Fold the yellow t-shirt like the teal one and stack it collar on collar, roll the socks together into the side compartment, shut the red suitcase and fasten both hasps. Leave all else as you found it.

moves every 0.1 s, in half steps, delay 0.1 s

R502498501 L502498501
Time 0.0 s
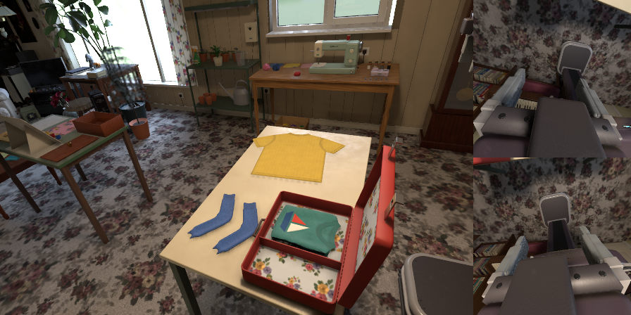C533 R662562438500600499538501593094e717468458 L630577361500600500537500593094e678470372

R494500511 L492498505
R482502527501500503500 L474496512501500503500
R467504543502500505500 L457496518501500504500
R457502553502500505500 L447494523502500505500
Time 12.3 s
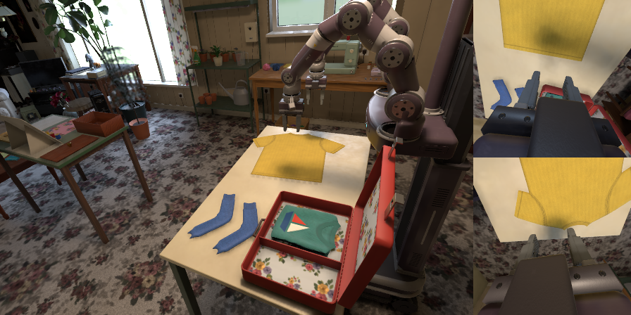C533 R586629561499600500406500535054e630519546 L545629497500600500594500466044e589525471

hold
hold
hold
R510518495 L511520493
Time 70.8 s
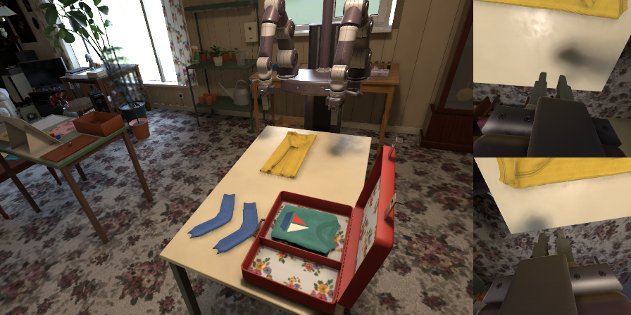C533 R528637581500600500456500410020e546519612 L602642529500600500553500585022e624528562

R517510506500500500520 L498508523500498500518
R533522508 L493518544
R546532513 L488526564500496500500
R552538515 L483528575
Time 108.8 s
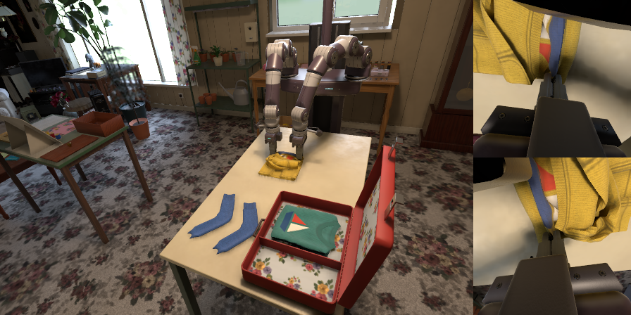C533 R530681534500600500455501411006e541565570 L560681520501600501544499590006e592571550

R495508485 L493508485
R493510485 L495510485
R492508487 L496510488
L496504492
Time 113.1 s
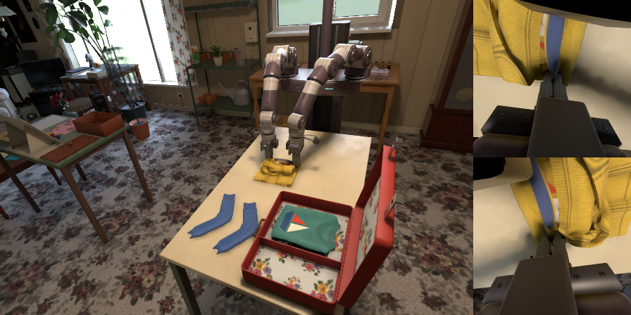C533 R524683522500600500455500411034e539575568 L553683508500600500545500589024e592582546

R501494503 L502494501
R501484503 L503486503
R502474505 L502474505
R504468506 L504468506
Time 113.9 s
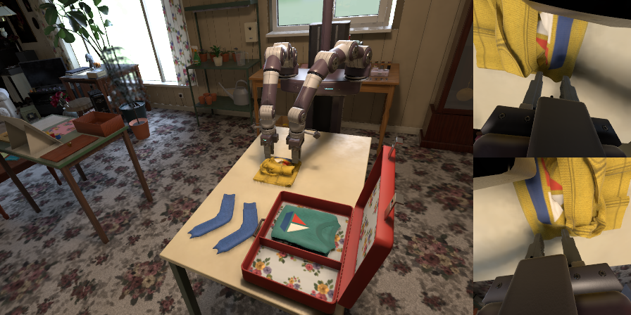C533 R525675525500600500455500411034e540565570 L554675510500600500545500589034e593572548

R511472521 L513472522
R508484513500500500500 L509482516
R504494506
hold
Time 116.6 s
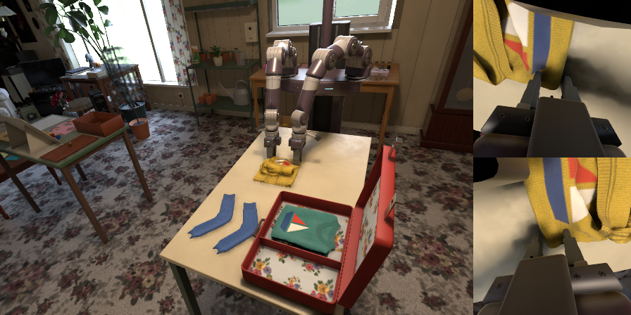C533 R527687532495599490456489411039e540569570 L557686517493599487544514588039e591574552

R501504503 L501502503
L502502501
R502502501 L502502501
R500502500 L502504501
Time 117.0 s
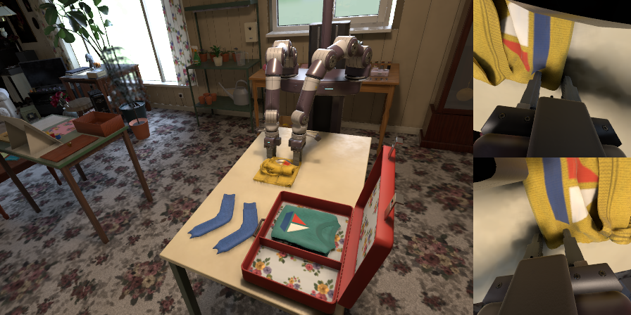C533 R527687532495599490456488411039e540569570 L557687517493599487544515588039e591574552

R500504500
hold
L502504501
hold
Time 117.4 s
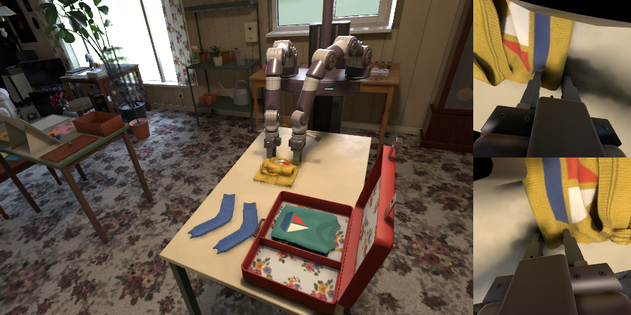C533 R527688532495599490456488411039e540570570 L557687517493599487544515588039e591574552

R501504503
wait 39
R500504500500500500461 L501504503501500498461
hold
R501504503
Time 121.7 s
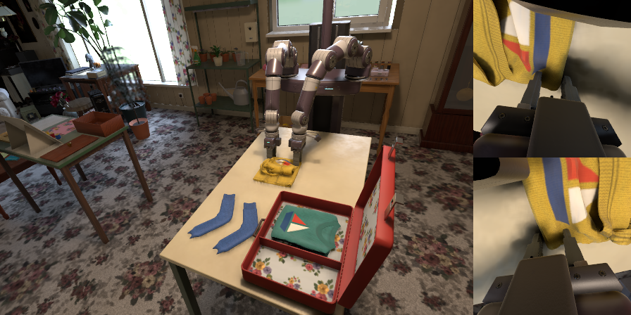C533 R527688531495599489456488411017e540569570 L556687517493599486544515588012e591574552

hold
R501506504 L504508501
L504506501
hold
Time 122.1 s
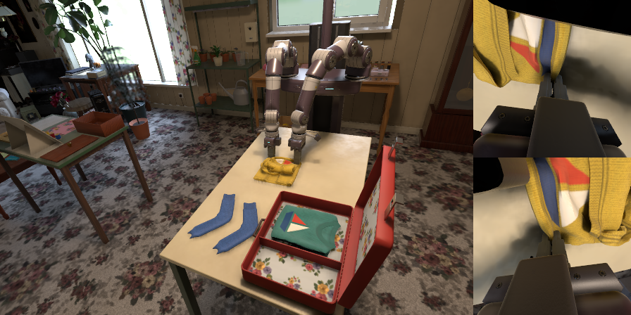C533 R527687531495599489456487411007e540569570 L556686517493599487545515588008e591574552

R502504505 L503506503
L503504503
hold
R501506503
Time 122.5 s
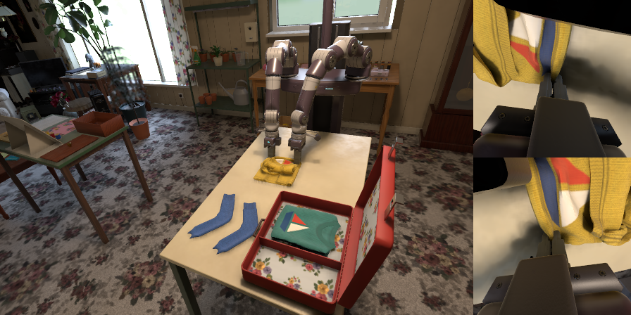C533 R527687531495599489456488411007e540569570 L556686517494599487545515588008e591574552

hold
hold
R501504504
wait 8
R504494508501500498500 L507496505506500502500
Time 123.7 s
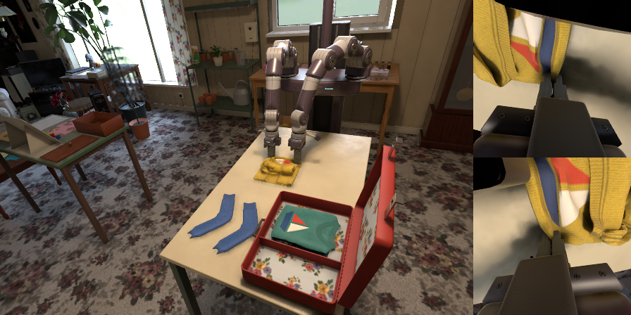C533 R527687531495599489456488411007e540569570 L556686517494599487545515588007e591574552

R505484510499500497500 L508488507511500506500
R505478510 L507482509
R505472508501500498500 L505478508506500500500
R509462512504500499500 L507466511
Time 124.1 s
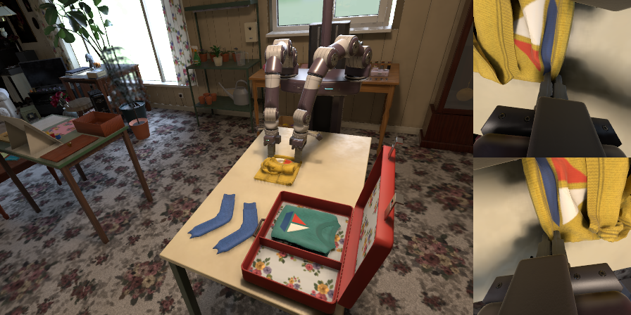C533 R528685533496599488455488411007e540566571 L557684518491599491544512589007e593571551

R509454516505500498500 L507456515503500497500
R509450516505500498500 L510452519503500497500
R508450518505500498500 L510450519504500495500
R509450516504500499500 L509450516504500495500
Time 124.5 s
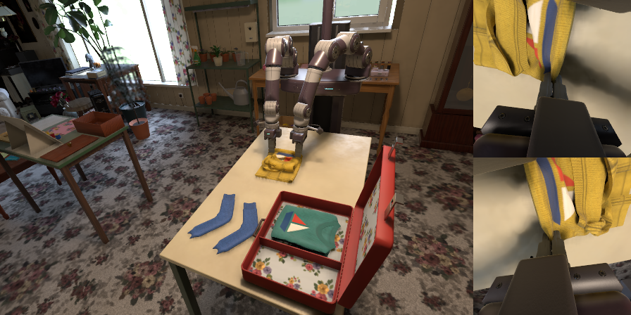C533 R529676536497600491455491411007e541558573 L559676521492600494544509589007e594564553

R509450516504500499500 L509450516504500495500
R510446519505500498500 L510446520503500497500
R513442524505500498500 L513442524503500497500
R514438526505500498500 L515440524504500495500
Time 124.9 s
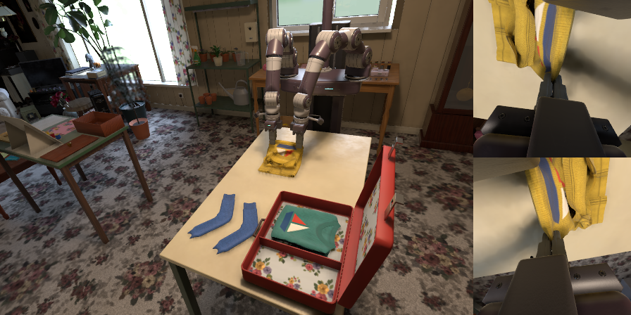C533 R531664539498600495455495411007e543546579 L560664525495600496545506589007e597552557

R515440524504500499500 L515440524504500495500
R513440524507500498500 L513440524504500495500
R513440524 L513440524
R513438524505500498500 L512440526504500495500
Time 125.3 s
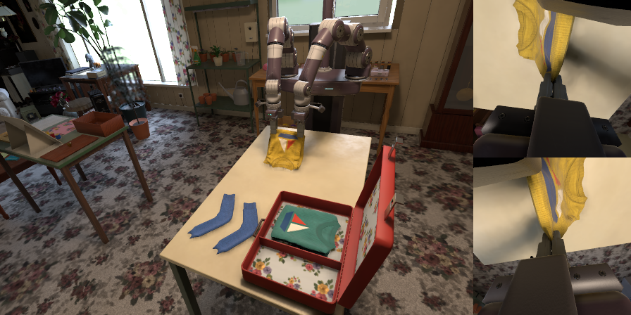C533 R534653544499600498455497411007e546539584 L563653529498600498545503589007e600544560

R515440524505500498500 L512440526
R513444524504500499500 L513444524503500497500
R513452524 L513452522
R513454522 L513456522
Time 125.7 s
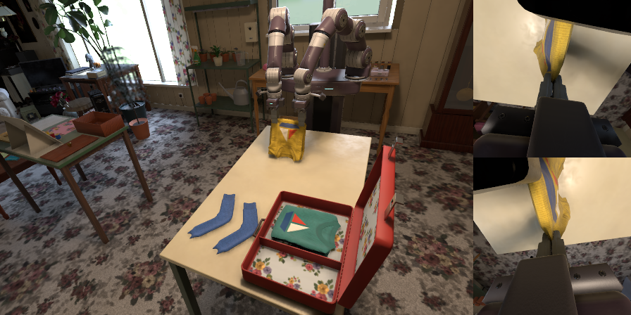C533 R536640549500600501455500410007e549528593 L565640535500600500545500589007e605534566

R511456521 L511456521
R511456521 L511456523
R511456521 L511456521
R509464516 L511464517
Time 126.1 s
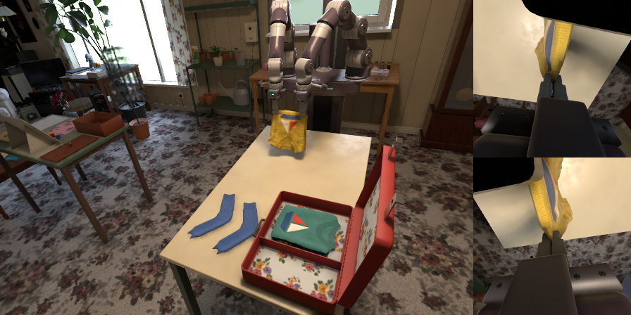C533 R538631554500600501455501410007e552522600 L568631539500600500545500589007e610527571

R508474513 L508474513
R505482508 L505482510
R504484508 L504484508
R504488506 L502488505
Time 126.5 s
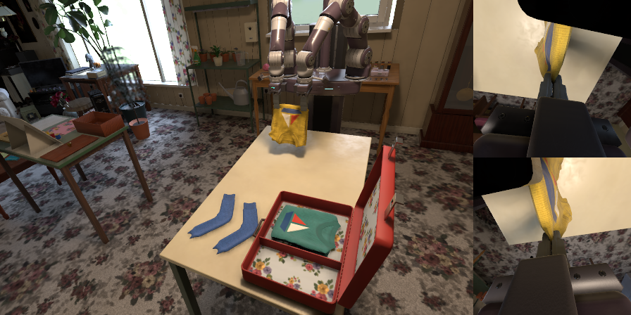C533 R540626556500600501456501410007e553520603 L569626542500600500545499589007e612525573

hold
hold
hold
hold
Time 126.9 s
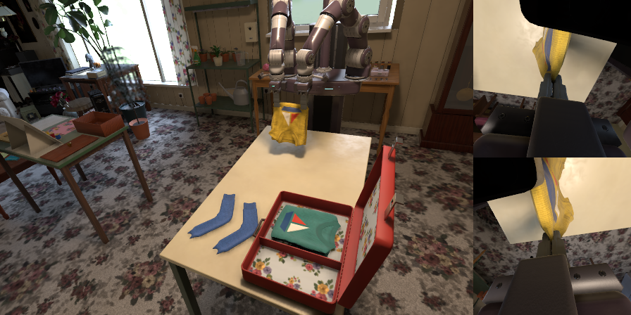C533 R540625556500600501456501410007e553519604 L569625542500600501545499589007e612525574

hold
R501498503
hold
hold
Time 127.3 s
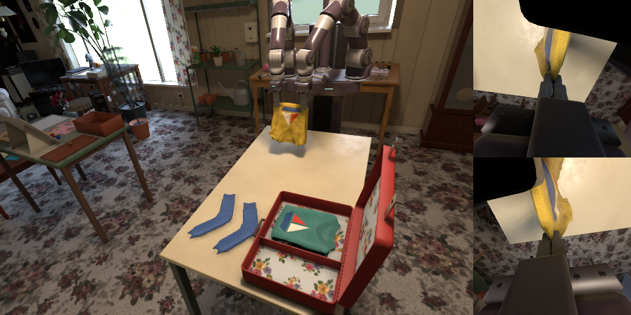C533 R540625556500600501456501410007e553519604 L569625542500600501545499589007e612525574

hold
hold
hold
hold
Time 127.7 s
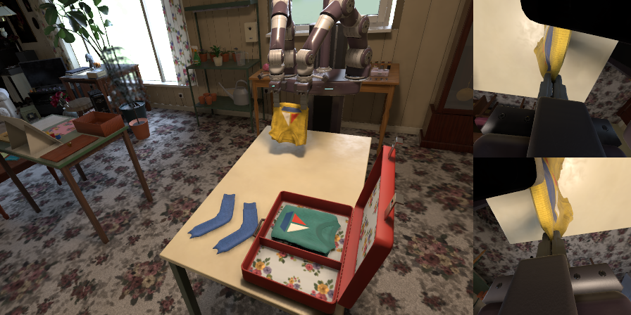C533 R540625556500600501456501410007e553519604 L569625542500600501545499589007e612525574

hold
hold
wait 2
R501496503 L503496503
R501486503e499488497 L503486503e500486500
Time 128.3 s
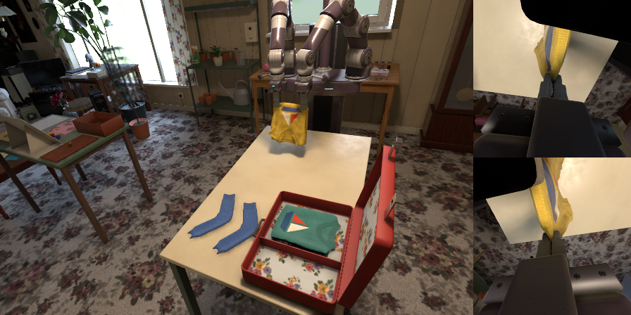C533 R540625556500600501456501410007e553519604 L569625542500600501545499589007e612525574

R502470501e499472497 L502470501e498472499
R502456501e499458497 L502456501e498458499
R501446503e501452503 L502446501e502452501
R501442503e501450504 L501444503e502450501
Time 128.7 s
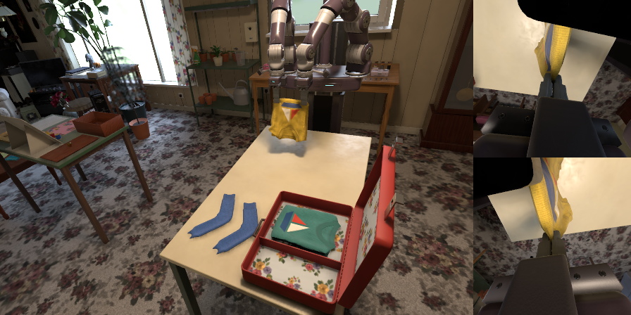C533 R540617556500600501456501410007e554511604 L569617542500600501545499589007e613517574

R502444501e501450503 L501444503e502450501
R502450501e499454497 L501450503e500454500
R501454503e499456497 L502454501e498456499
R501456503e499456497 L502456501e499456497
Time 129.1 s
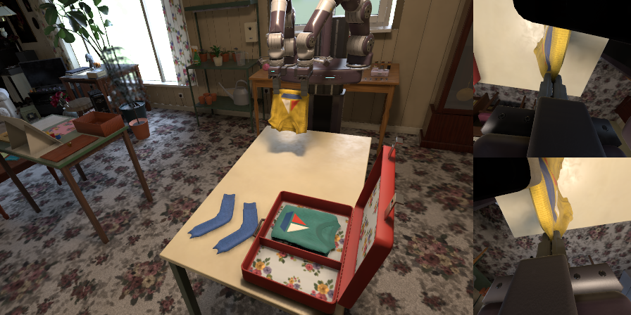C533 R540606556500600501456501410007e554501605 L569606542500600501545499589007e613506574

R501460503e498458495 L502460501e497458497
R502470501e497464490 L501470503e495464496
R502484501 L501486503e497482497
Le498496499
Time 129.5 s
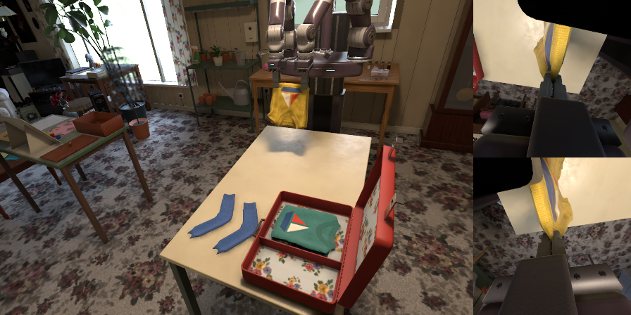C533 R540600556500600501456501410007e553494603 L569600542500600501545499589007e612499574

L502498501
hold
hold
hold
hold
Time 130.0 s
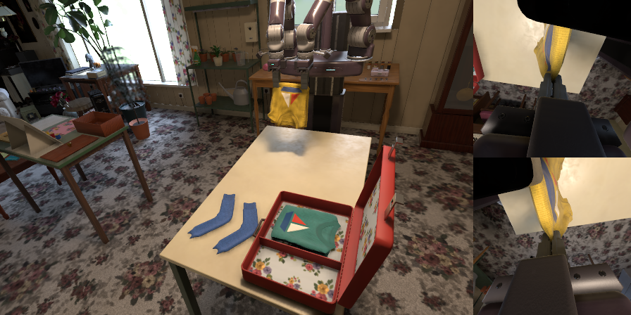C533 R540600556500600501456501410007e553494604 L569600542500600501545499589007e612500574

B495500500
B485500500
B471500500
B459500500
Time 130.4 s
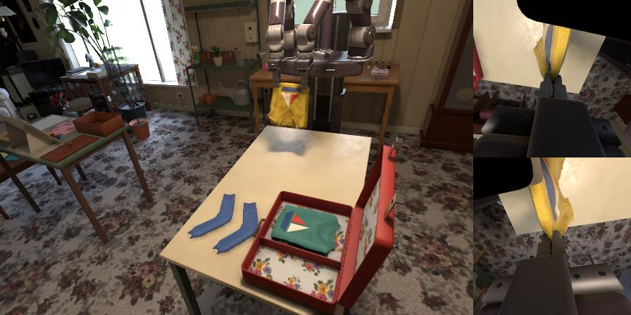C533 R541600559500600502456502410007e556494609 L570601544501600501545499589007e615499579

B449500500
B441500500
B436500500
B433500500
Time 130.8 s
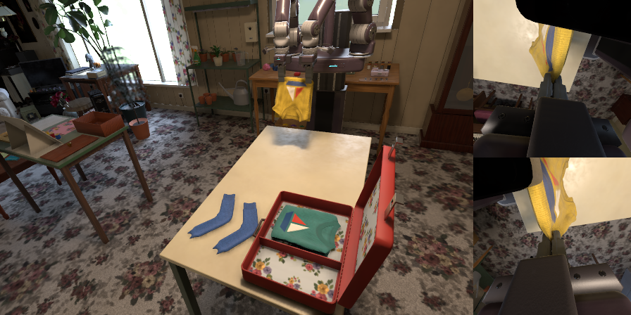C533 R552600580500600501456501410007e567494630 L581600566500600500545500589007e626499600

B434500500
B438500500
B444500500
B452500500
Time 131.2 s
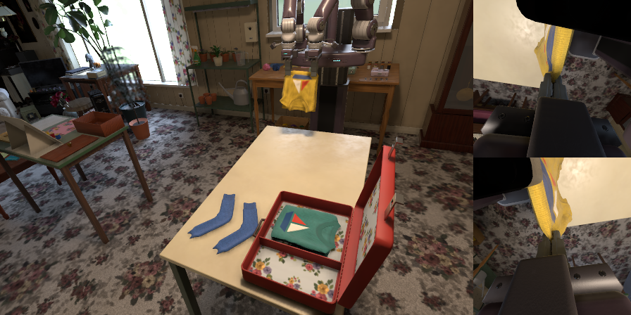C533 R564600604500600501456501410007e578494653 L593600590500600500545500589007e637500623

B463500500
B475500500
R498502495 B488500500
B497498502
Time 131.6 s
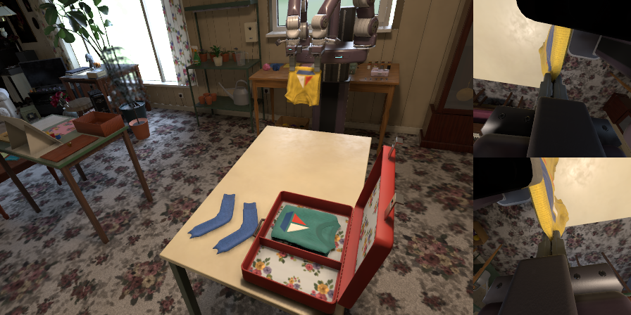C533 R570599617500600501456500410007e583494663 L599600603500600500545500589007e642500634

B499494505
B498489510
B496483516
B495478521
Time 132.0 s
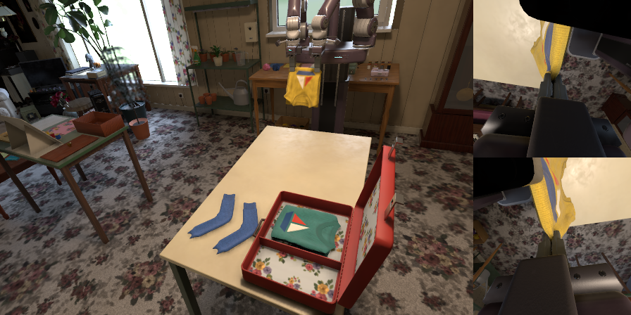C533 R569600616500600502457501410007e581494664 L598600602500600501543499590007e641500636

B493473526
B493468530
B492463535
B491459539
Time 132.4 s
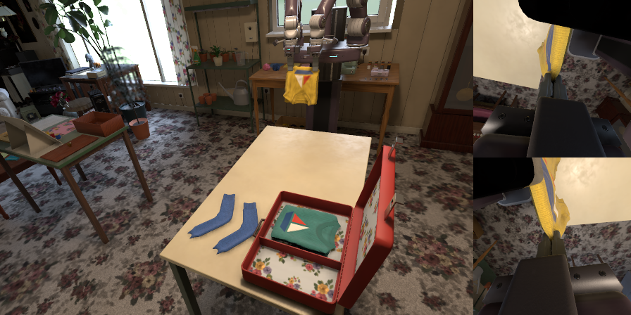C533 R566600619500600501465501407007e573494667 L597600608500600501536499593007e635500644

B490455543
B490451547
B489446551
B488443554
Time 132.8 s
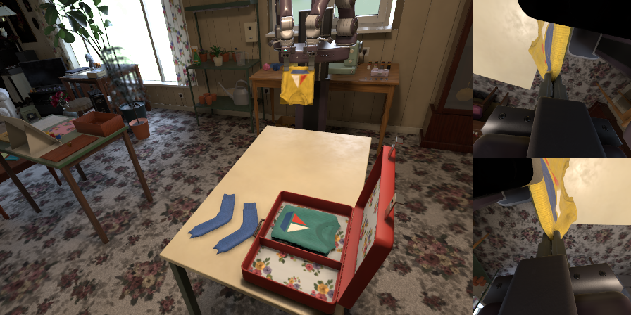C533 R561600621500600501475501403007e564494670 L593600613500600501525499597007e628500653

B488439557
B488436560
B487432564
B486431566
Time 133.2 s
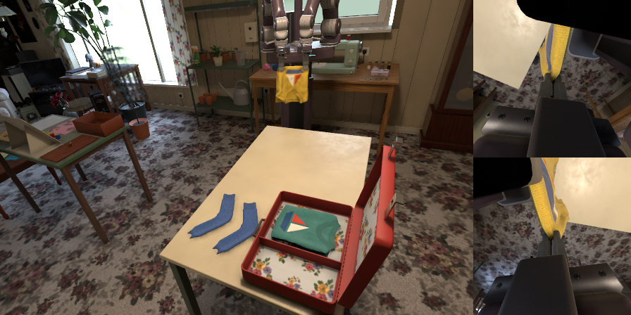C533 R553600624500600501494501400006e544494672 L585600622500600501507499600007e610500669

B486428568
B486427569
B486425570
B486424571
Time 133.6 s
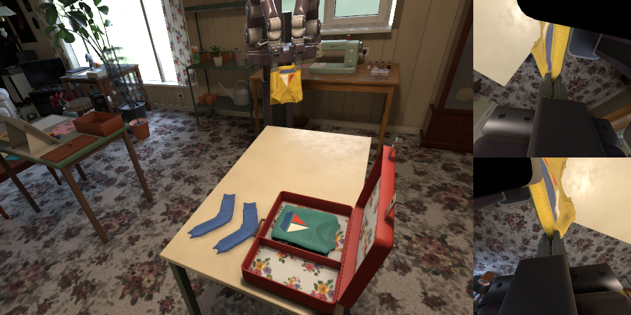C533 R543600625499600501513501401006e525494671 L576600630500600501487499599007e591500681

B486424571
L502498501500498500500 B486423573
L499498502 B486424572
B486425571
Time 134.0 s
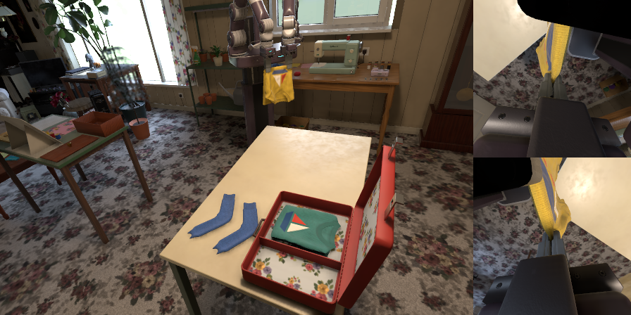C533 R533600624499600501534501406006e506494665 L564600635500600501466499594006e568500689

B486424572
B487426570
B487427568
B486430566
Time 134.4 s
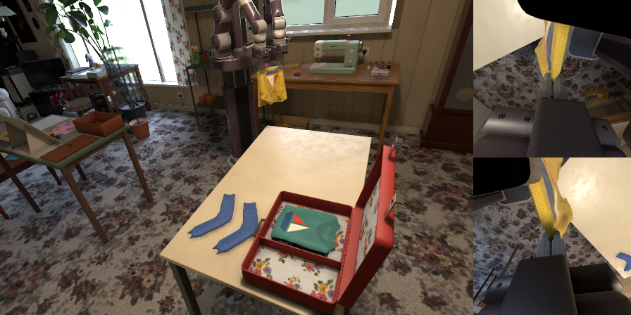C533 R524600621499600501552501415006e489494656 L551600638500600500447499585006e545500691

B487433563
B487435561
B488438559
B488441556
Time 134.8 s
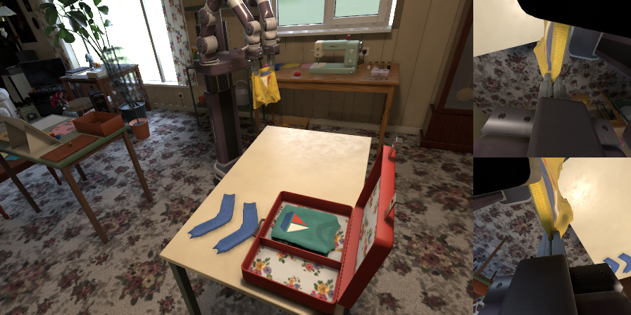C533 R516600617499600501567501426006e476494645 L540600639500600500433499574006e524500690

B489446552
B489449549
B490453545
B491457540
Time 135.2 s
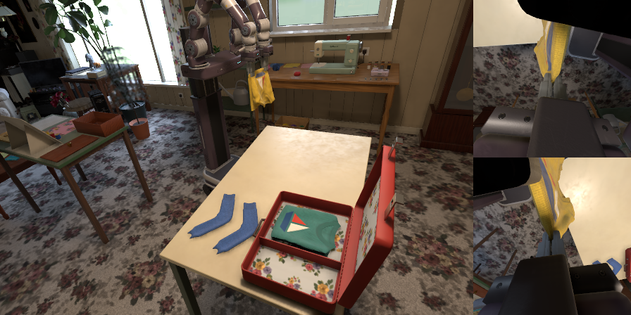C533 R511600612499600500577501437006e467494635 L531600638500600500422499563006e508500686

B492462536
B493466532
B493472527
B494477522
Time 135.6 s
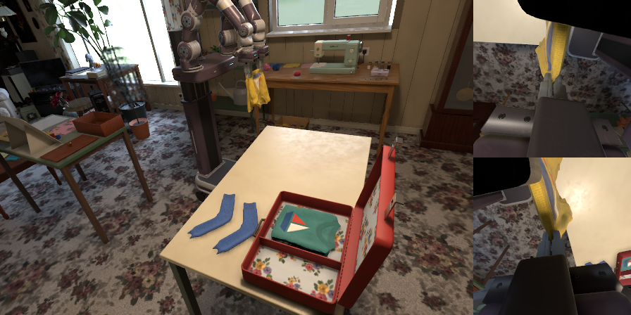C533 R507600609499600500583501444006e463494629 L525600636500600500417499556006e500500683

B496482517
B497487512
B498492507
hold
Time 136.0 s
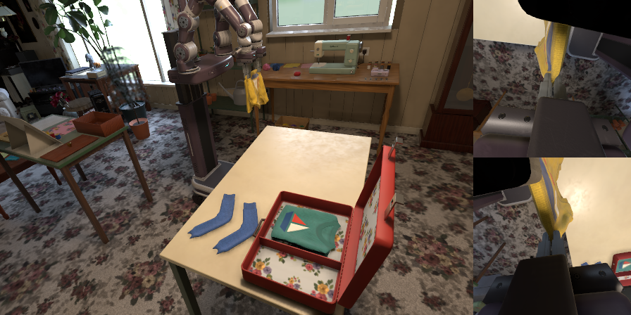C533 R506600607499600500586501448006e460494624 L522600635500600500414499551006e495500681

B501496501
B501490500
B502483500
B503476499
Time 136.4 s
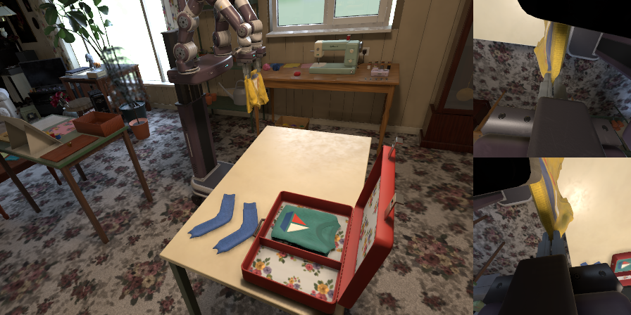C533 R505600606499600500586501449006e458494620 L522600634499600500414499551006e492500677

B504470499
B504463499
B505458500
B506452500
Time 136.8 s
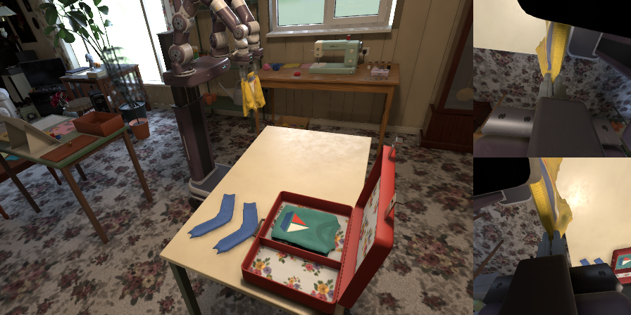C533 R499600592499600500586501449006e452494607 L516600621499600500414499551006e486500664

B507448499
B507443499
B508439499
B508435499
